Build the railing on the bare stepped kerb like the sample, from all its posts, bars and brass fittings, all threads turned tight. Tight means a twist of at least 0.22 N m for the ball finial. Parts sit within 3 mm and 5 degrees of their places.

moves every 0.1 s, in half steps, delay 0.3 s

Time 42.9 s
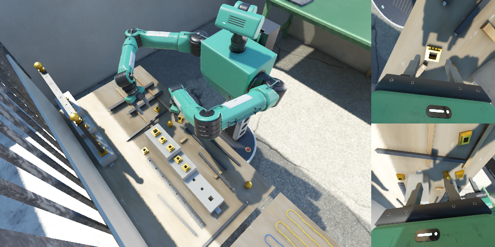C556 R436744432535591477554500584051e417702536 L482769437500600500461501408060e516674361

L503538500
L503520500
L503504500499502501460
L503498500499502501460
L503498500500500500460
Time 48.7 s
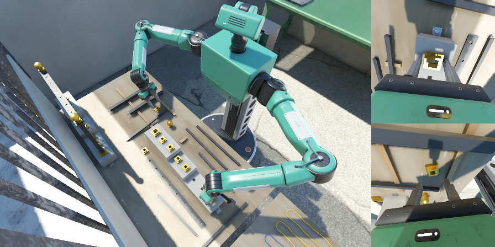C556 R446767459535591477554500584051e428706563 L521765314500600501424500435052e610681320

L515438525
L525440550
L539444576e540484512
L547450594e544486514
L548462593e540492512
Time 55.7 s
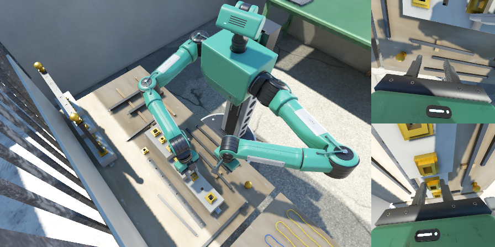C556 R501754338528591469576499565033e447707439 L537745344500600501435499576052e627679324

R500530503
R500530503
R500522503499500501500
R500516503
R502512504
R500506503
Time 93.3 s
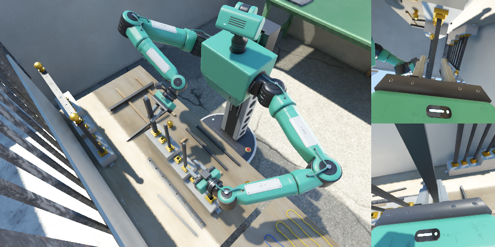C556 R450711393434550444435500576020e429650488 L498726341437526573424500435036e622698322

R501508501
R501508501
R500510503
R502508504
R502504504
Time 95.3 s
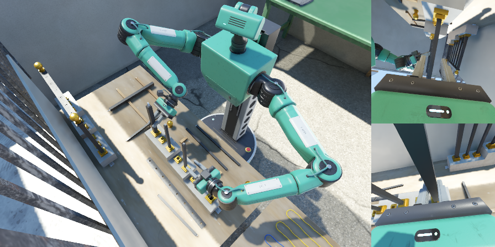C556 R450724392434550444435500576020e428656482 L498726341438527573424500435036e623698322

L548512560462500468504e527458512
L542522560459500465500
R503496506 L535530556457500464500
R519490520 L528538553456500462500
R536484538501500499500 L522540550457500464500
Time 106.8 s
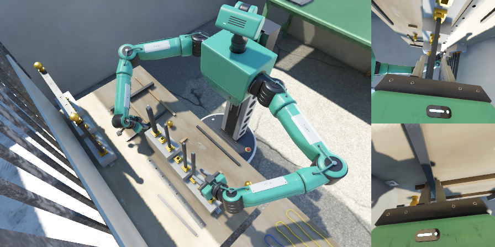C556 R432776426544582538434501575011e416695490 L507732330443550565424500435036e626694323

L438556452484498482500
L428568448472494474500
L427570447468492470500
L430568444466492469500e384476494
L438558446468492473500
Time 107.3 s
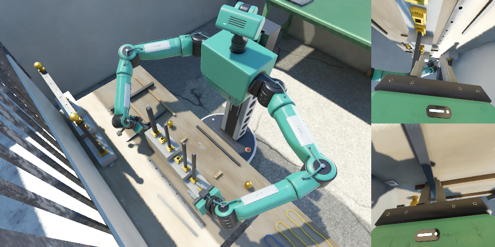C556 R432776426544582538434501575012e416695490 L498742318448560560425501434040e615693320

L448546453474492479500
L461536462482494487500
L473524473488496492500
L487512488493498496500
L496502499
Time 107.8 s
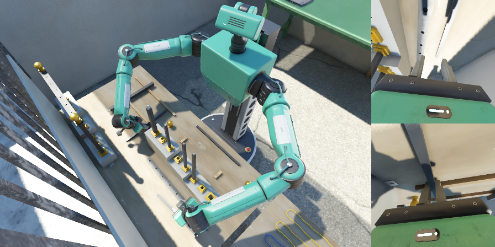C556 R432776426544582538434501575012e416695490 L480759302462585538430501429040e584690319

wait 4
L501496501
R500498506
hold
R500498503
hold
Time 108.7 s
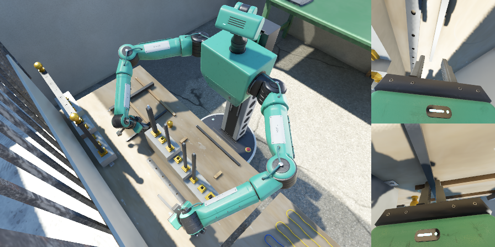C556 R432776426544582538434501575012e416695490 L478761300464586535430500428040e581690319

hold
R501472501
R503446503
R510434509496500504500e498462517 L503496503
R521432516491500510500e497452533
R532418521485500516500e498440552
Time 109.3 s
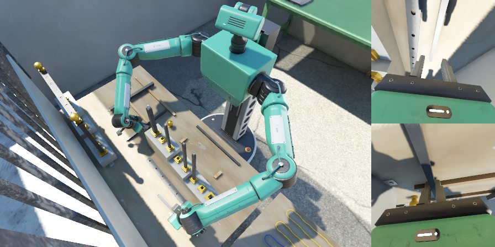C556 R432773426544582538434501575012e416693492 L478761300464586535430500428040e581690319

R542404525480500522500e501434564
R549396520474500528500e507432563
R552398515473500532500e512434555
R554402506473500532500e516436542
R554410498473500530500e520438526
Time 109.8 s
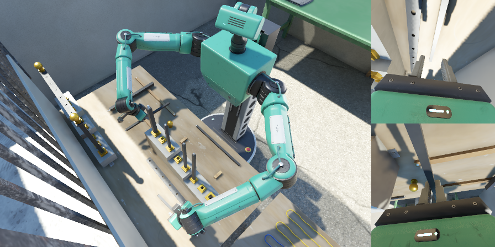C556 R440751431529592525434500575012e416675508 L479761300464586535430500428040e581690319

R555416488473500530500
R556422481473500530500
R561426472473500530500
R566428463474500531500e535430459
R566438455476500529500e540428444
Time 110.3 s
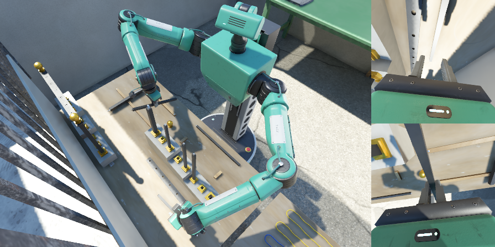C556 R454727430498600499434500575012e422658515 L479761300464586535430500428040e581690319

R564448448476500527500e542436433
R562456438477500525500e547442421
R563462431477500525500e558444410
R567466421478500524500e569450401
R570468412480498522500e573458396
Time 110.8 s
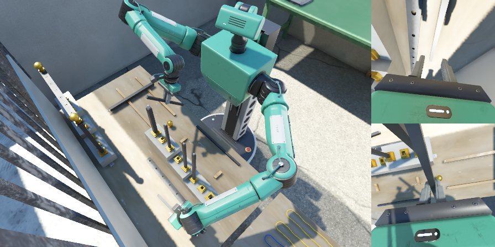C556 R470712419473594478435499576012e430642504 L479761300464586535430500428040e581690319

R561476412488498513500e564478404
R550484410e554496411
R532492415e539510425
R516498420e530518435
R499506424
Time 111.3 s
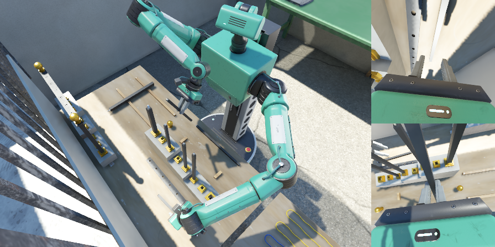C556 R487704396455581462435499576012e449630477 L479761300463586535430500428040e581690319

R485512427
R469516431
R459520438
R458520454
R465516470
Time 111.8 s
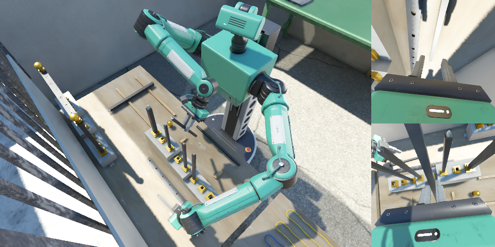C556 R490705371455581462435499576012e457636458 L479761300464586535430500428040e581690319

R478506488
hold
hold
hold
hold
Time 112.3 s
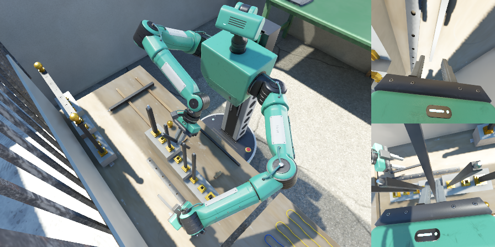C556 R482710360456581462435500576012e455641454 L479761300464586535430500428040e581690319

hold
hold
R499496504
hold
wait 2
R500496503493500507500
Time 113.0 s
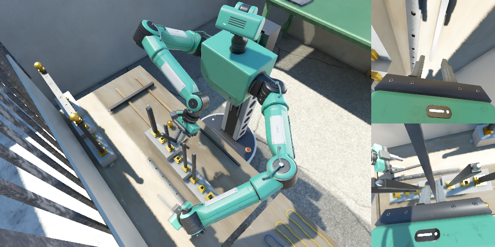C556 R482710361456581462435499576012e455641455 L479761300464586535430500428040e581690319

R499494501484500518500
R497492500479500526500
R497492500477500528500
R499492499476500527500e535482489
R497492500476500527500
R497494503483500522500
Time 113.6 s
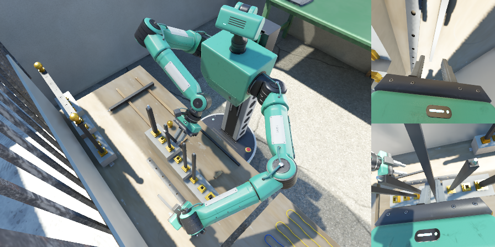C556 R481710360446571454435499576012e458638454 L479761300464586535430500428040e581690319

R499500504
R500506503499500501500
R499508504
R500508503
R502506504
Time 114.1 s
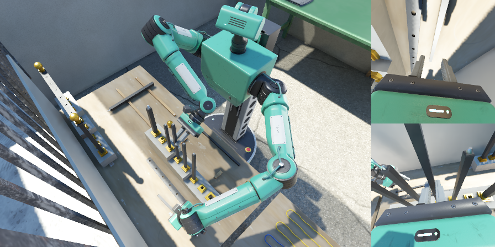C556 R481709359434550444435499576012e466634452 L479761300464586535430500428040e581690319

R502506504
R502508504499500501500
R500508503
R500508503
R500508503
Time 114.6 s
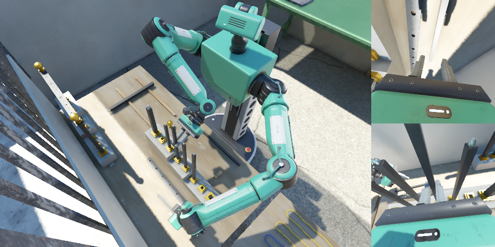C556 R480712359434550444435499576012e466636450 L479761300464586535430500428040e581690319

R502506504
R502506504
R502508504
R500506503
hold
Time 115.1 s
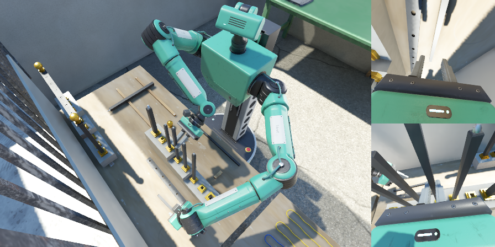C556 R480715359434550444435499576012e466638448 L479761300464586535430500428040e581690319

hold
hold
R500516506 L500524503500500500490
R500538506 L500550503
R500544503 L501560501
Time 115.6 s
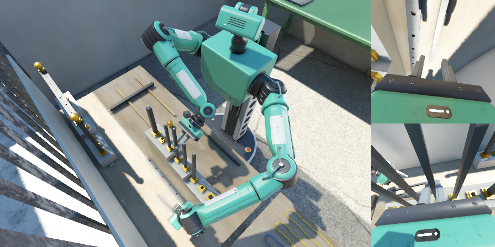C556 R480717359434550444435499576012e466638448 L479761300464586535430500428040e581690319

R499534501 L500554500
R502518504 L502546504
R502504504500500500524 L502536504
L500518503499500499500
Le485504502
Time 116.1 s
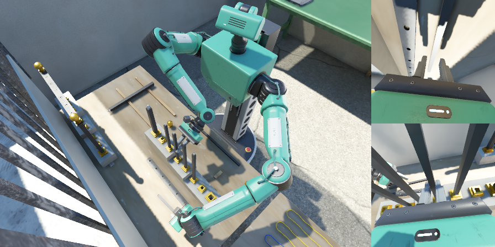C556 R480726359434550444435499576012e465643444 L479775300464586535430500428030e579696319

hold
hold
hold
L503498503500500500470
hold
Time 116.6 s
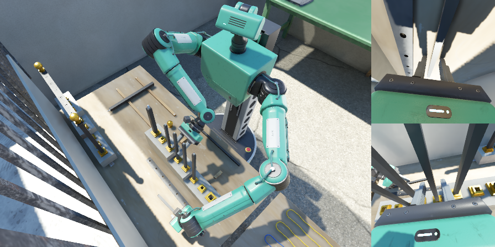C556 R480726359434550444435499576036e466643444 L479778300464587535430500428030e577699319

L500496503
hold
R509494511
R524486524
R533482533
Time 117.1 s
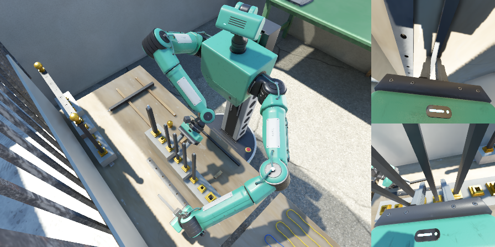C556 R480726359434550444435499576036e466643444 L479779300464587535430500428011e578699319

R532484530
R522490523
hold
R502498504
hold
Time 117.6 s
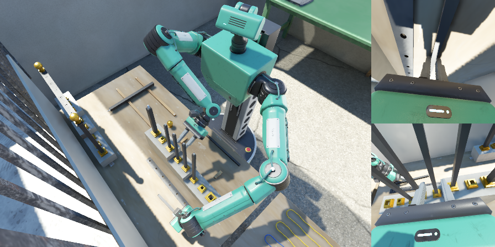C556 R487723365434550444435499576036e468640444 L479779300464587535430500428011e577699319

hold
R490486520494504489500 L500470503
R478476539486510477500 L503442503499502501500
R466482558482516467500 L504420501493506505500
R459494571478522461504e421506569 L508410500489510506500e521456498
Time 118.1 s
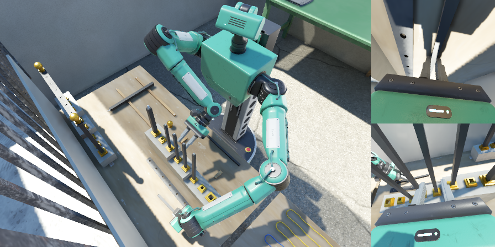C556 R487723366434551444435500576036e468640444 L479778300464587535430500428011e577699319

R457502574478526456500e417516576 L506404505485514508500e521450500
R459506571478528453500 L501404517482516508500e520452502
R462508571478530453500 L490402529479520511500e516454504
R466508569480532454500 L479398541476524511500e507452507
R469508569482532454500 L470398554472528510500e496448510
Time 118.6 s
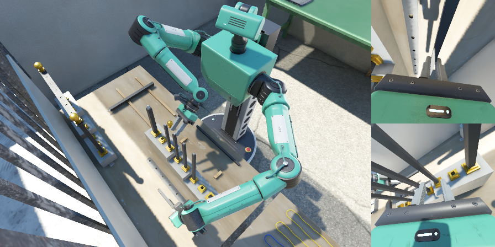C556 R476721384445563445461539584036e445642466 L480754301463588529424488437011e585685319

R472508566484532455500 L460400564468530511500e485444513
R476508565485534457500 L454404571466532510500
R480510563488536457500 L452410576465534509500
R482508562488538457500 L451412577462536509500
R483508563490538458500 L453414579462536506500
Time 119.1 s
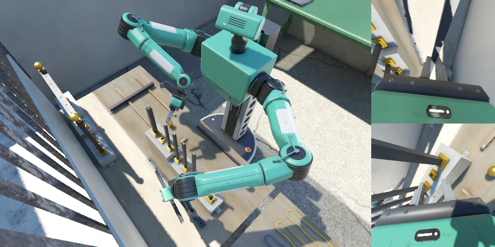C556 R468724402458575448509560579040e427652490 L471727316460590514412466466011e585670322

R484508564492538458500e477536587 L457416585461536505500e453438533
R486508563492540458500e483534587 L462416589461536505500e456434539
R489506563494542459500e488534584 L470418592462534500500
R489506560497542459500e492536582 L479422594462534497500
R489506560500542459500e498534582 L492430595462532497500
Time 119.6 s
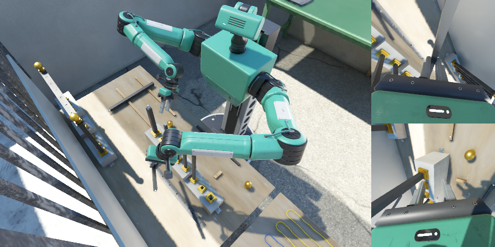C556 R464726417471584453555554563040e421661509 L459707335457590497410457507011e577657328

R489508560501542460500 L504438593466530496500
R491506560501544463500 L518448593469528496500
R493506558504544463500 L528462588471526496500
R494506560507544463500 L532484581476522494500
R494506560508546464500 L530506574478518494500e489468533
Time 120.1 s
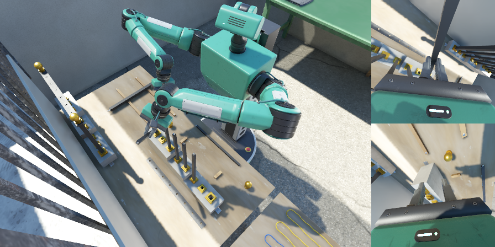C556 R460729434488591460591526531040e419670533 L456688361455587479418469548011e569639341

R494506560511546467500 L525534558480516492500
R494506560511546467500 L520554543481516494500
R494506560513546468500 L514572526483516495500
R493506561516546468500 L511578515484514494500
R494504563517546470500 L509566508487510494500e468506509
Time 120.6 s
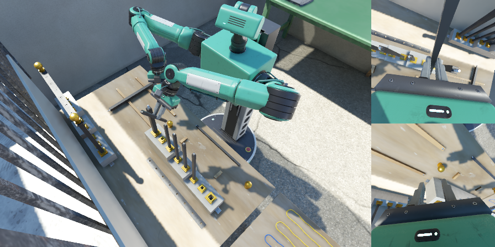C556 R458731451504595468599492488040e424679553 L463691381455584468428488568011e566629350

R493504564519546471500 L506546503490506496500e475504510
R494506565520546472500 L506522503
R496506567523546472500
R495506568524546473500
R493506570526546475500
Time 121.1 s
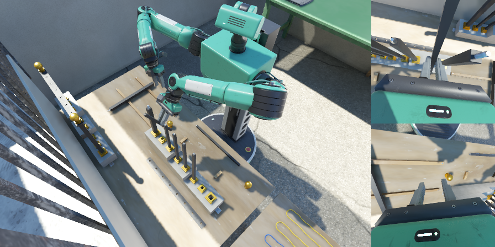C556 R456733468520595477577470444040e433688571 L464708384456581462435500576011e559631352

R492508571527544476500
R492510574529544477500
R491514578530544479500
R491516581532542480500
R491518575530538482500e541526529
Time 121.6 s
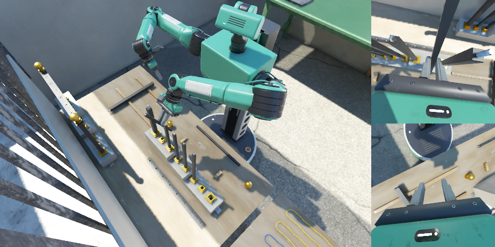C556 R453735488536592487537473411040e444696585 L464708384456581462435500576011e559631352

R492520565526532486500e535524524
R494524548522524491500e525516517
R499526531517516494500
R499516516508508497500
hold
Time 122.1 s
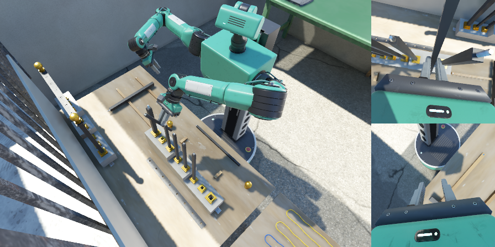C556 R451740507548587495499495400040e457703595 L464708384456581462435500576011e559631352

hold
L503496500499502501500
hold
hold
hold
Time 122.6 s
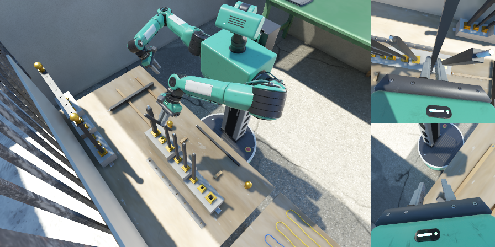C556 R450743510550586497494500400040e459704596 L464708384455581462435500576011e559631352

hold
R504498498 L504498498
R507498495
hold
L506496500
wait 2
L503496500497500503500
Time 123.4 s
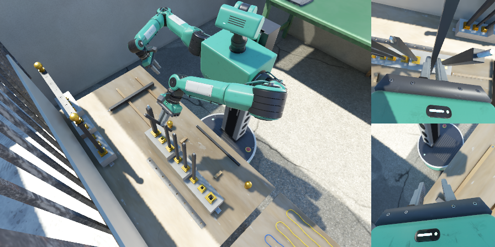C556 R451743510550586497494500400040e459704596 L464708384455581462435500576011e559631352

L501496499489500512500
L500494497482500519500
L500494497483500522500
L500494497484500521500
L500494497481500521500
